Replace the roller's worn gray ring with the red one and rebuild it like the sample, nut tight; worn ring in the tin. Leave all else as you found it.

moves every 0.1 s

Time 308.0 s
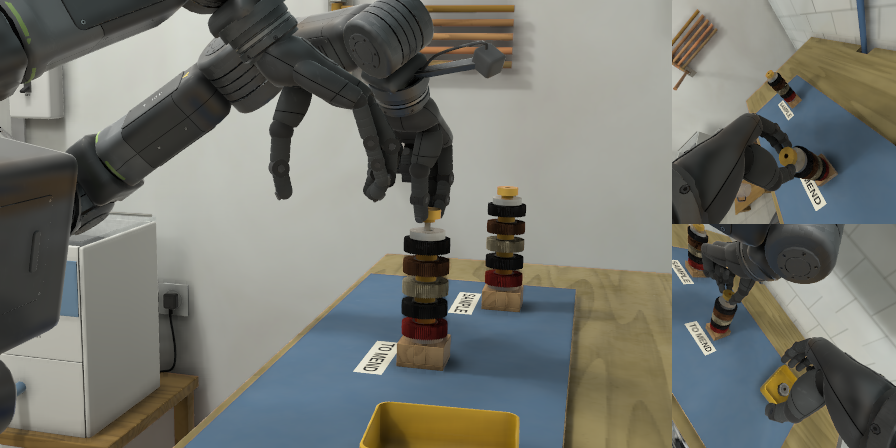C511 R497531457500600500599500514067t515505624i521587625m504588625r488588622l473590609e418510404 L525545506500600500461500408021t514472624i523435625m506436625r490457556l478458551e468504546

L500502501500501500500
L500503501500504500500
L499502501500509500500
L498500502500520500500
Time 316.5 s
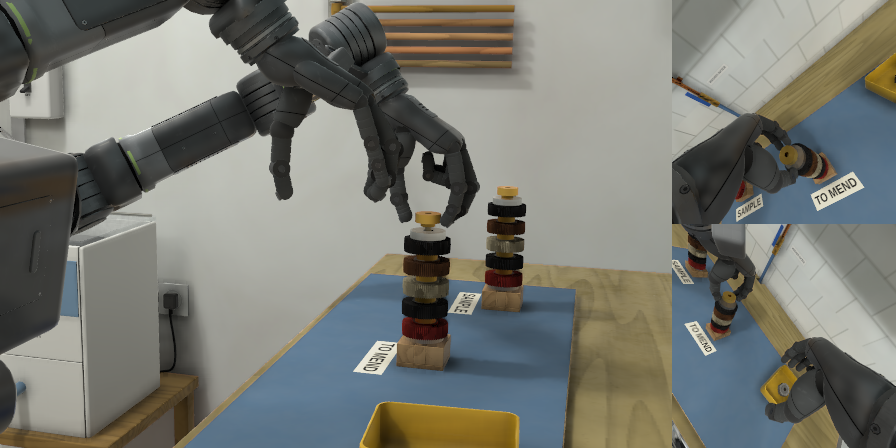C511 R497531457500600500599500513067t515505624i521587625m504588625r488588622l473590609e418510404 L525546507500600500402500520034t515478624i524429626m506428626r490459562l479461558e476515586

L499499499500442500500r500501503
L499499499501441500500r500500502l500500501e495483443
L499500499501441501500e491486438
L499498500500442500500r500499501e488490436
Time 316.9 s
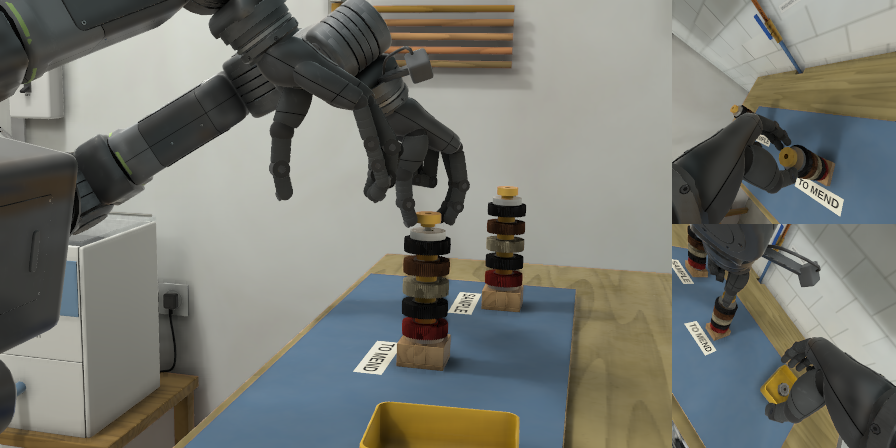C511 R497532457500600500599500513067t515505624i521587625m504588625r488588622l473590609e418510404 L526546507500600500422500437034t515478624i524429626m506428626r490461565l478461560e473507563

L498498500500448500500r500499501e487497440
L498498500500471500500
L498498501500491500500
hold
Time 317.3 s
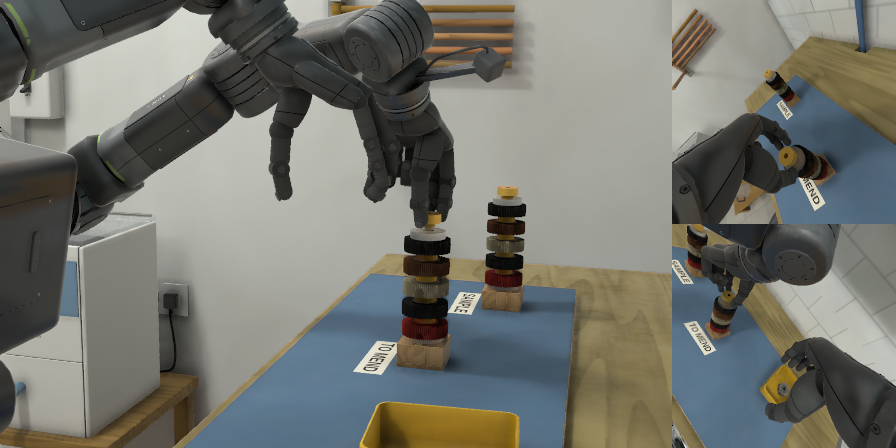C511 R497531457500600500599500513067t515505624i521587625m504588625r488588622l473590609e418510404 L525546506500600500461500408034t515478624i524429626m506428626r490460566l478461560e470506547

hold
L499500500500502500500t500496500i500506500m500504500
Lt500495500i500507500m500506500
L500499501500502500500t500495500i500507500
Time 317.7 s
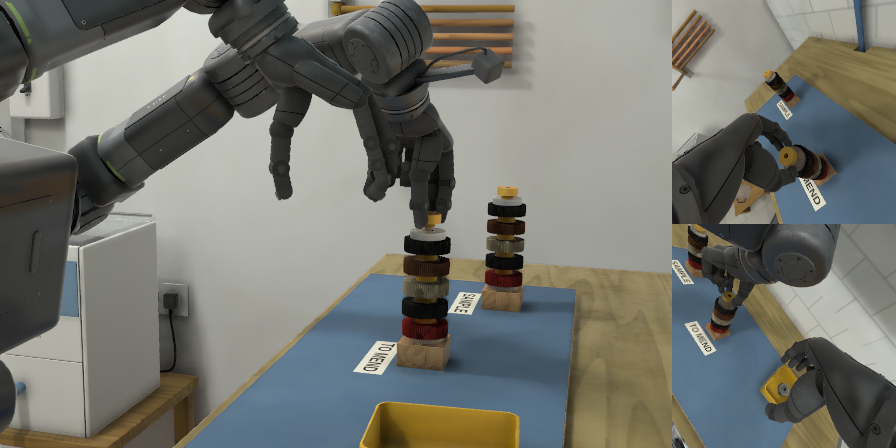C511 R497531457500600500599500514067t515505624i521587625m504588625r488588622l473590609e418510404 L525546506500600500460500408027t515475624i524433626m506431626r490460566l478461560e470506547

L499498502500503500500t500496500m500506500
L499499502500504500500t500499499i499503499m500501499
L499499501500507500500t501490498i499506498m500504498r500500499l500500499
L499499501500518500500t502481494i498510496m499507496r500500497l501500497
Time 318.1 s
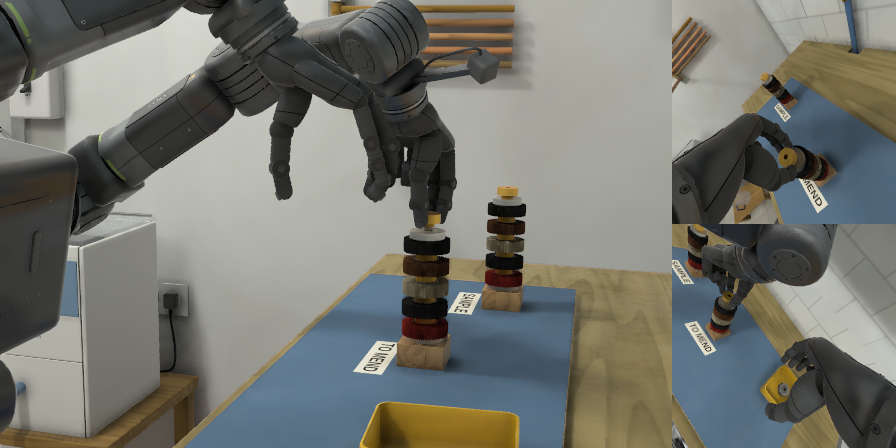C511 R497531457500600500599500513067t515505624i521587625m504588625r488588622l473590609e418510404 L526546506500600500454500411023t515474624i524436626m506434625r490460566l478461560e470505549

L499499501499531500500t502475492i498513496m499510496e499489532
L499499502499544500500m499511496r500500497l501499497
L498498503500554500500t502475491i498514496m500512496r500500497l501500497
L498498502500558500500t502474490i498515495l500500498e503505557
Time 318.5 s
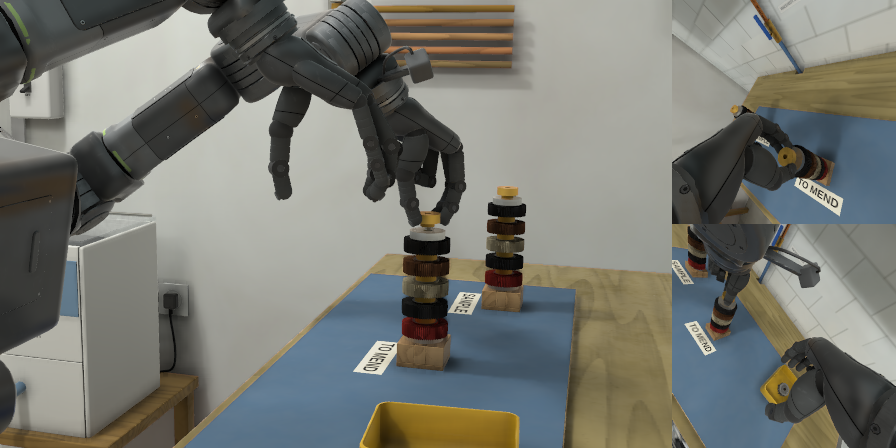C511 R497531457500600500599500513067t515505624i521587625m504588625r488588622l473590609e418510404 L525546506500600500410500456020t516471624i524437626m506435625r490460562l479460556e470502568

L499499502499558500500r500500497l500500498
L499499501499558500500m500512495l500500498e505521549
L499499502500556500500r500499497l500499498
L499499501500553500500t501476491i498514495l500499498
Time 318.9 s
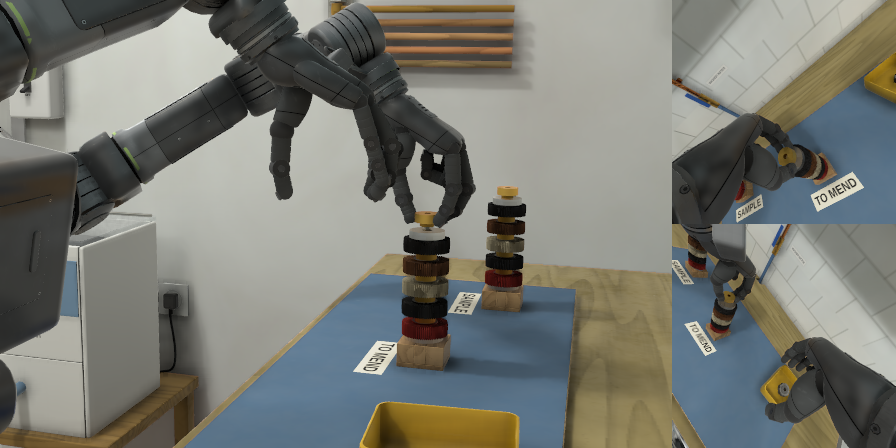C511 R497531457500600500599500513067t515505624i521587625m504588625r488588622l473590609e418510404 L525546507500600501408500540020t516471624i524437626m506435625r490460559l479460553e472510589

L500499501499551500500t501477492i498513496m499511496
L500498501499551501500r499499499l500499499e518539500
Re501501500 L500498501500553501500t500478492i497512496m499510496l500499499e521543485
L500499501500554500500t500479493m500510496
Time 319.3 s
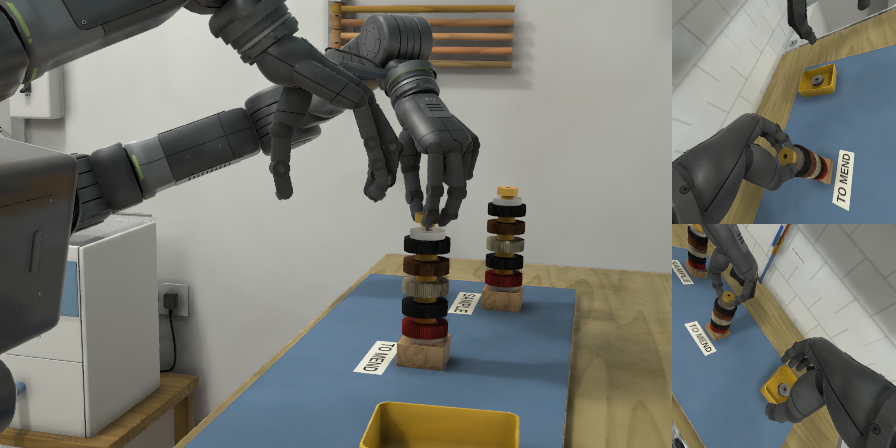C511 R497531457500600500599500513067t515505624i521587625m504588625r488588622l473590609e418510404 L525546507500600500463499593020t516471624i524437626m506435625r490458557l478459552e479526590

L499499501500555500500t500480493i498512496r500499499
L499499500500547500500
L498499500499526500500
hold
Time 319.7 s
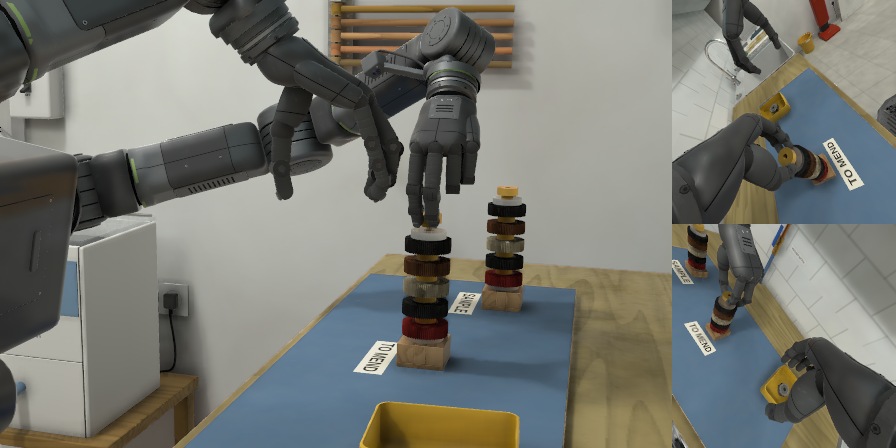C511 R497531457500600500599500513067t515505624i521587625m504588625r488588622l473590609e418510404 L525546507499600499526501597020t515471624i525437625m506435625r490458556l478458551e483530576

hold
Lt501478493r500499499
Lt501481495i498510497m500509497
L499498500501497500500t500492498i499504499m500504499r499500500
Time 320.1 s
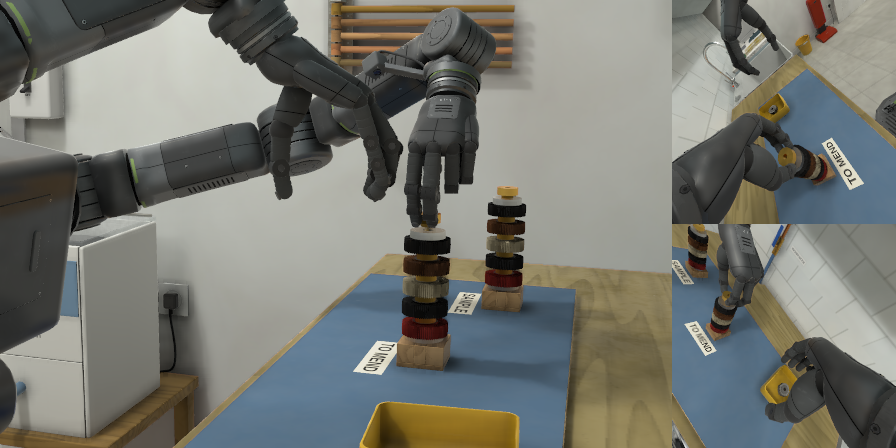C511 R497531457500600500599500514067t515505624i521587625m504588625r488588622l473590609e418510404 L525546507500600499526501597020t515472624i525437625m506435625r490457556l478458551e483530576

L499499500501493500500t500500499i500499500m500499500r500501500
L499499501500482499500t500501500
L499499501500470499500t501501500i500498500m500498500e494498530
L499499501500460500500t501502500i500498500m500498500
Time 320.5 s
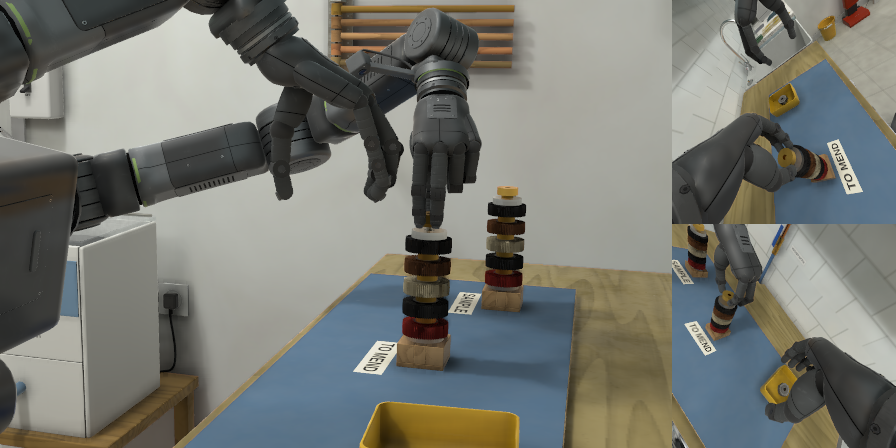C511 R497531457500600500599500514067t515505624i521587625m504588625r488588622l473590609e418510404 L525546507500600500499500600025t514474624i525436626m506433625r490458556l478458551e482530583

L498498500500452500500t501504500i500495500m500496500r500500501
L498498500500448500500t500505500i499492500m500495500r500500503l500501501
L498499499499448500500t500503500i499494500m500497500r500501503l501502505e490478508
L499499499499449500500t500501500r500501506l500501504
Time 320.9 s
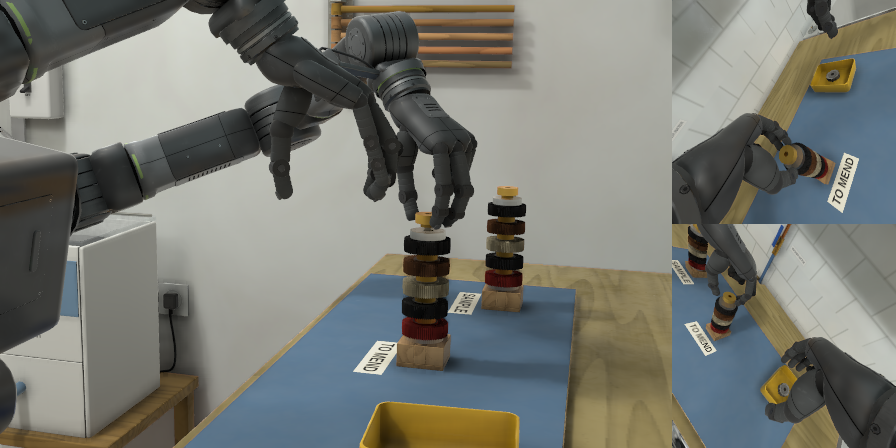C511 R497531457500600500599500513067t515505624i521587625m504588625r488588622l473590609e418511404 L525546507500600500431500573035t515478624i524428626m506428625r490458558l478460553e477523592

L499499499500446500500i499500500l500501503
L499498499500444500500i500501500l500500502e496473469
L499498499500443500500r500500502
L499498499500442500500r500500502l501500502e497480451
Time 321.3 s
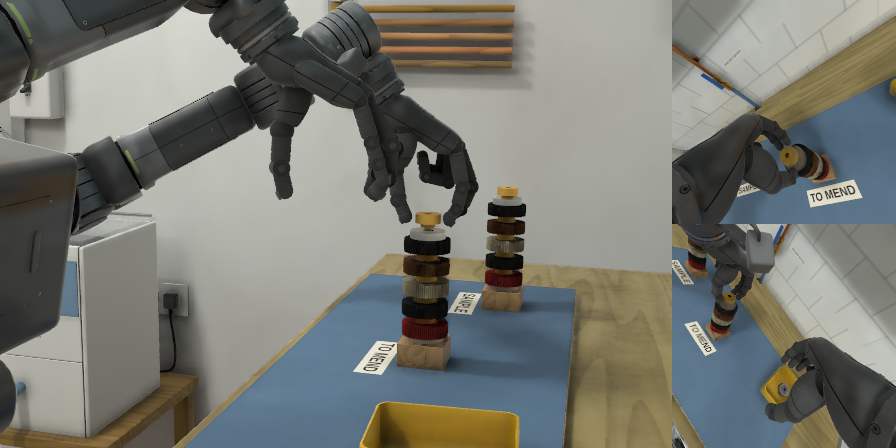C511 R497531457500600500599500513067t515505624i521587625m504588625r488588622l473590609e418511404 L525546507500600500400500499035t515478624i524428626m506428625r490459563l478460556e475512581

L499500499500441500500r500500502e495482443
L498500499500440501500r500500502l500500502e492486438
L498499500500441501500l500500502e490492434
L498499500501449500500e487497440
